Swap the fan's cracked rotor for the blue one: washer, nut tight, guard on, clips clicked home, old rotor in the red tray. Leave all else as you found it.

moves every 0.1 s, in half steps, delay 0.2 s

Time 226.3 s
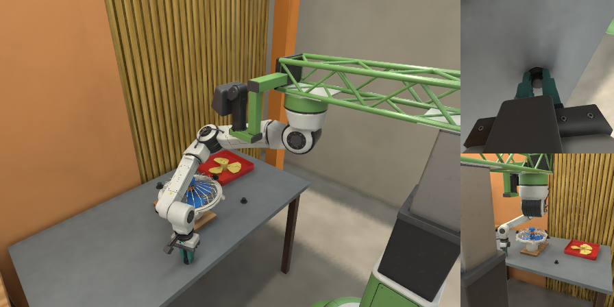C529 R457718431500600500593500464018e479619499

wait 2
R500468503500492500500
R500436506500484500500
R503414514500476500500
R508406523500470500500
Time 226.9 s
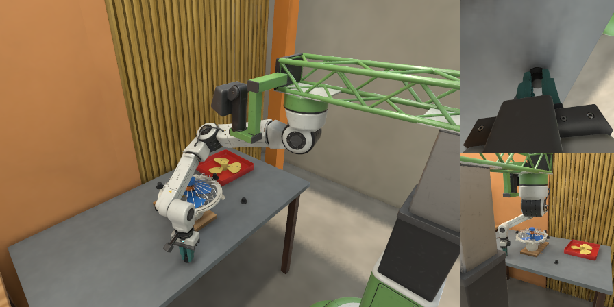C529 R457712431500600500595500469018e479615501

R511402534500468500500
R514404542499468499500
R517406548499468499500
R518408552501466499500
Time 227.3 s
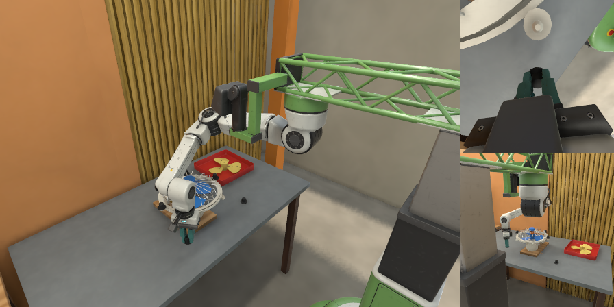C529 R459692438500600500600500492018e482600510

R517412554501466499500
R518418555500468500500
R517440551500472500500
R514470542501478499500
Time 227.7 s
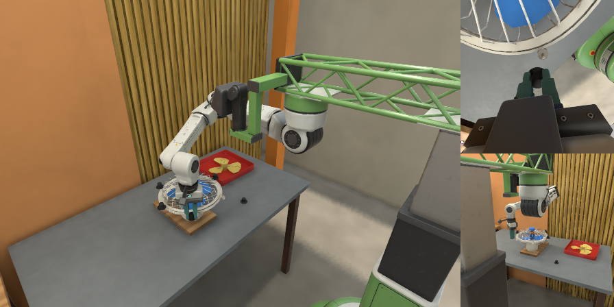C529 R463673449500600500599500516018e492586521

R507510524501488499500
R503538508500496500500
R500546500
R500536500
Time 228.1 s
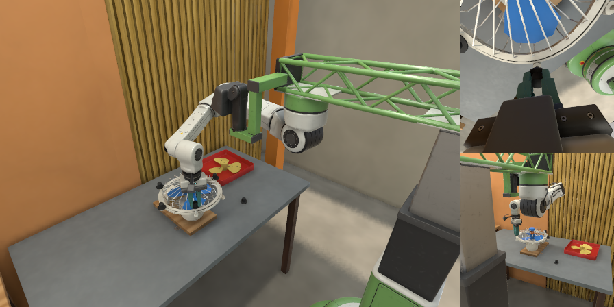C529 R464673455500600500596500527018e496585526

R499518499
R500506500
hold
hold
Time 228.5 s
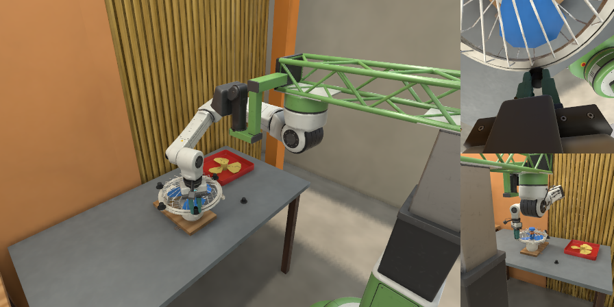C529 R464678455500600500596500527018e495588525

hold
R500510500
R500520500
R500524500
R500528500
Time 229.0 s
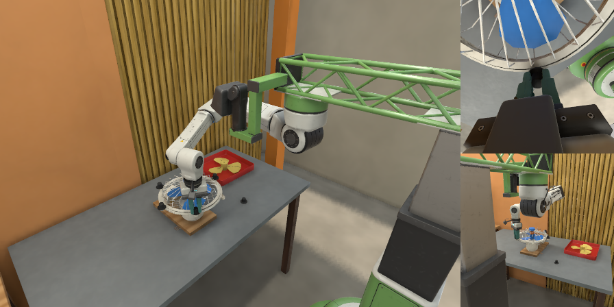C529 R464679455500600500596500527018e495589525

hold
hold
hold
R500512503
R499500501
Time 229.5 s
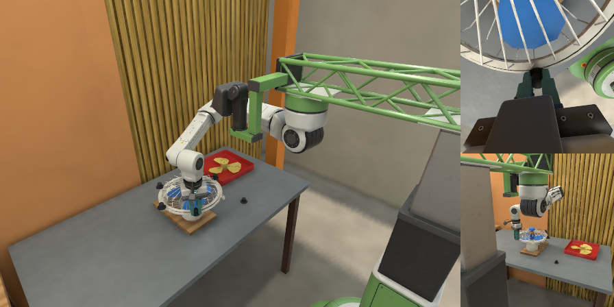C529 R464679455500600500596500527018e495590525

R500498500
hold
hold
R500498500500500500515
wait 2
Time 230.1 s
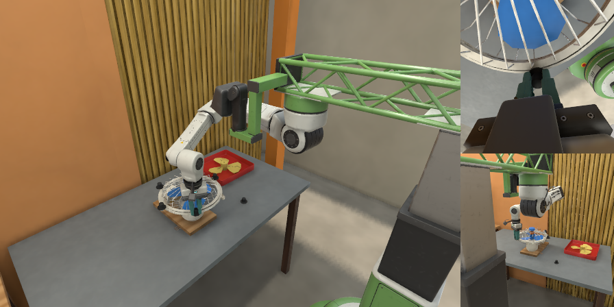C529 R464679455500600500596500527018e495589525

hold
hold
hold
hold
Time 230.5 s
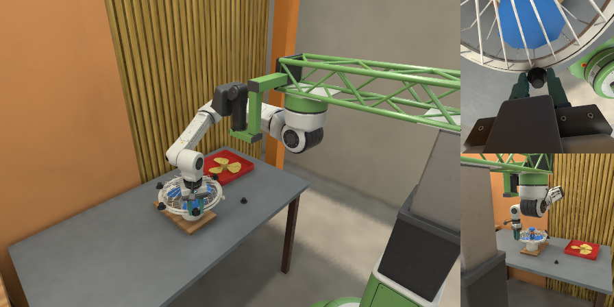C529 R464679455500600500596500527033e495589525

hold
R500466500
R501432501
R508410511500498500500
R520406525500496500500
R538422549500496500500
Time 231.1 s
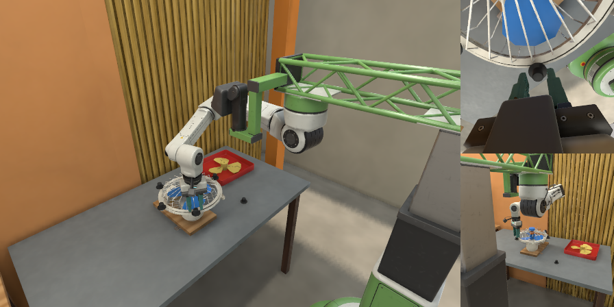C529 R465670455500600500596500527033e498582527

R554448568
R562478582499496499500
R566500586
R568516588501496499500
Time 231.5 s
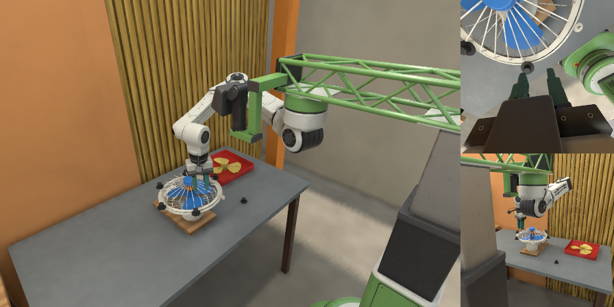C529 R473655467500600500596500529033e515573538

R568522588501496499500
R566524586500496500500
R568522585500496500500
R568522585
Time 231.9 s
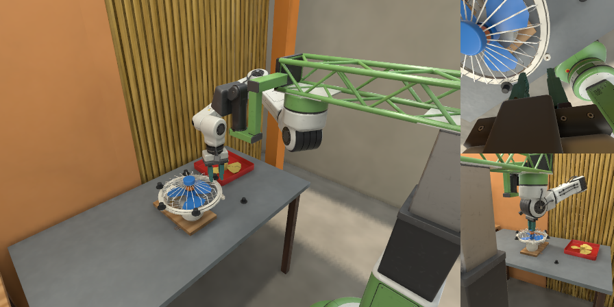C529 R488659486500600500595500532033e540574548

R566526586501496499500
R562538582
R559550576500496500500
R551566568500496500500
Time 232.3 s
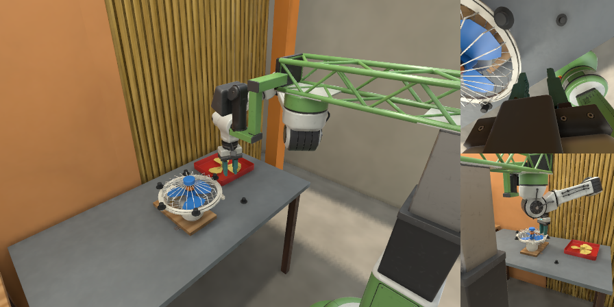C529 R502664504500600500594500535033e566577550

R542580557
R534594542501496499500
R525602531
R516606521501496501500
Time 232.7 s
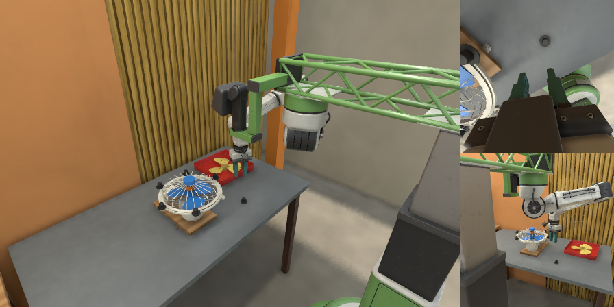C529 R512680517500600499593500537033e579586550

R508606511501496501500
R504596504500496500500
R501580501
R500546500
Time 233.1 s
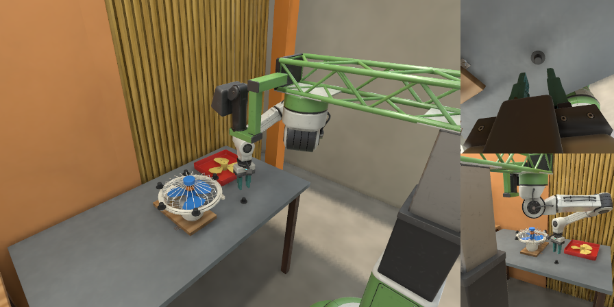C529 R515703521500600500592500540033e578602551

hold
R500500500
hold
hold
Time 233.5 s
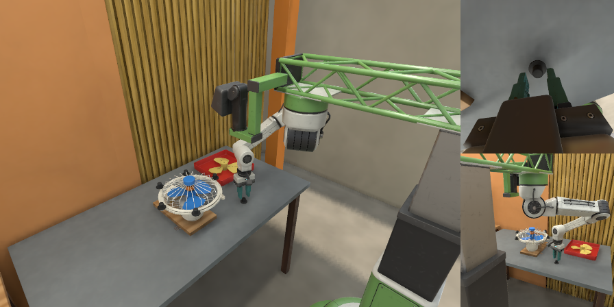C529 R515711521500600500591500540033e577606551

R500512500
R500528500
R501536499
R500532500
R500518500
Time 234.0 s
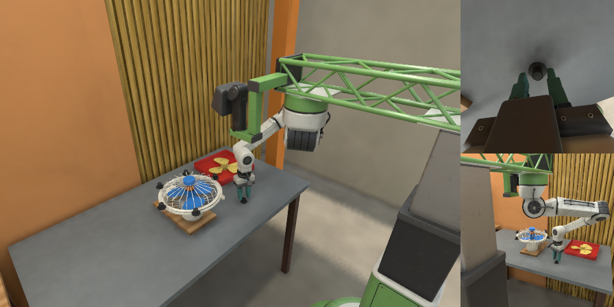C529 R515715521500600500591500540033e576609551

R500506500
hold
R500500500500500500467
hold
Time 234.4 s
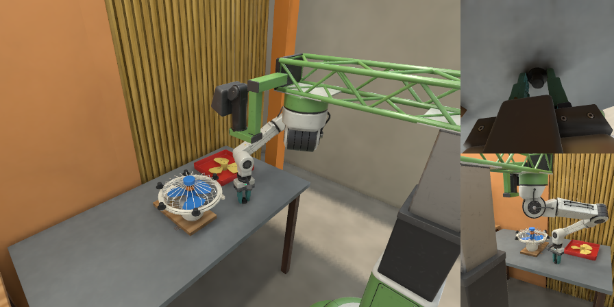C529 R515718521500600500591500540033e576611551

hold
hold
hold
hold
hold
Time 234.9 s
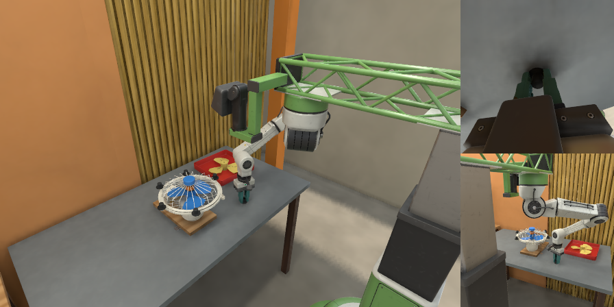C529 R515718522500600500591500540019e576611551

hold
R496472493500494500500
R492444486500488500500e494462506
R480428472500478500500e483454508
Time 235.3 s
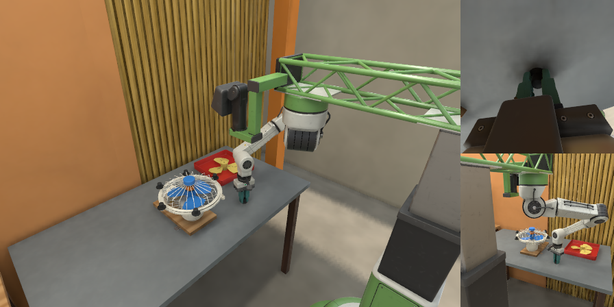C529 R515716521500600500591500542018e575610551

R470428459500470500500
R465430451500466500500
R465430448500464500500
R465432448500464500500
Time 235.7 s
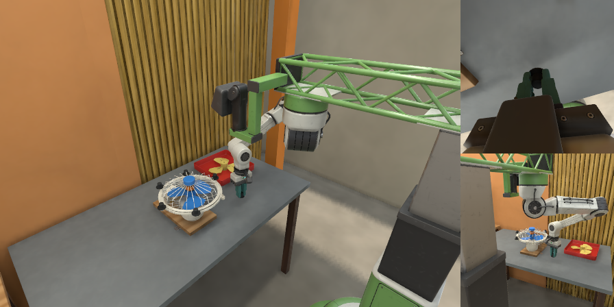C529 R509701513500600500581500559018e568600553

R465432445500464500500
R465432445500466500500
R465432445500466500500
R466432446500466500500
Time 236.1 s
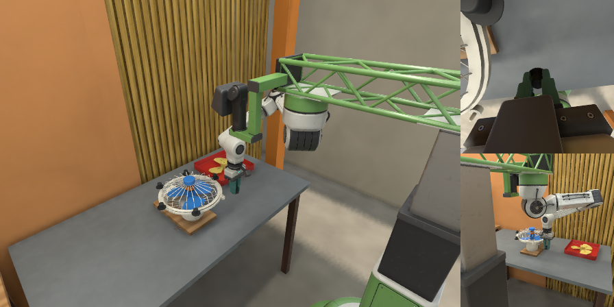C529 R502687502500600500562500578018e555590553

R466432443500464500500
R466434443499464499500
R469440443499466499500
R473468451500472500500
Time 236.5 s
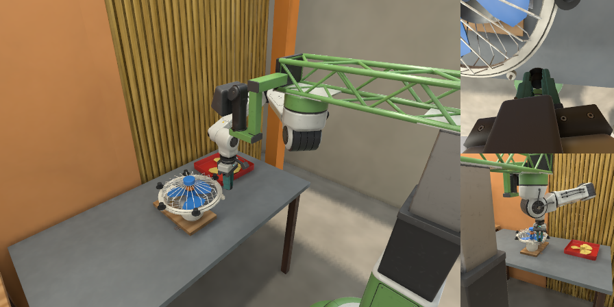C529 R495672490500600500540500592018e541581550

R479500462500480500500
R489528480500490500500
R497542494
R500544500499500501500
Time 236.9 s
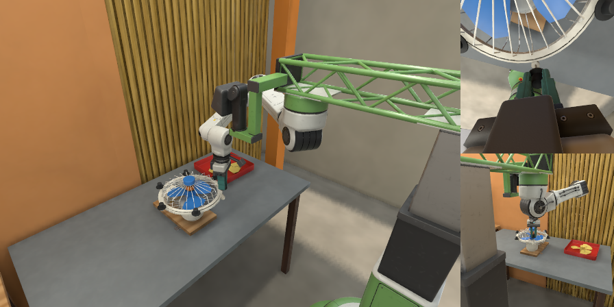C529 R490671482501600500525500597018e531581547

R500534500
R500518500
hold
hold
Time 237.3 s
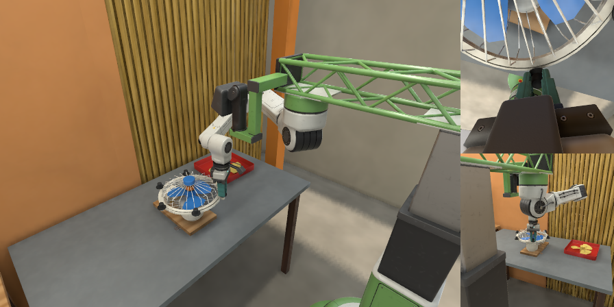C529 R490678482500600500525500597018e529587547

hold
R500510500
R500520500
R500524500
R500526500
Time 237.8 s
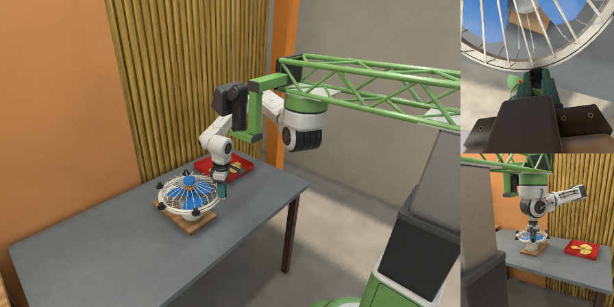C529 R490679482500600500525500597018e529588547

R500528500
hold
hold
R500512500e501514501
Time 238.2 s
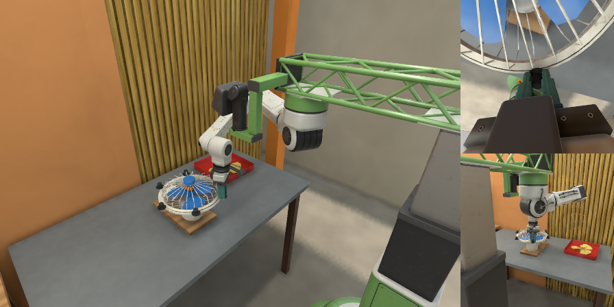C529 R490679482500600500525500597018e528588547

R500500500e504506501
R500498500e504502501
Re501498501
hold
hold
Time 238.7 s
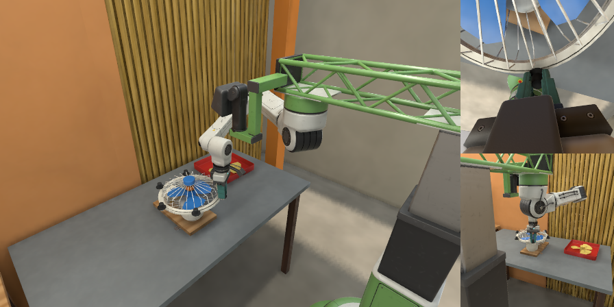C529 R490679482500600500525500597018e529588547

hold
hold
R500498500500500500515
hold
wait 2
